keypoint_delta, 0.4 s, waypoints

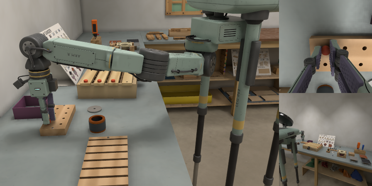R -320 402 775, 0 100 0, -5 0 100, 16. Base. Camera 455, -1 38 93, 100 1 0

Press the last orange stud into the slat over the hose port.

R501455501499500515501500484 B500500500
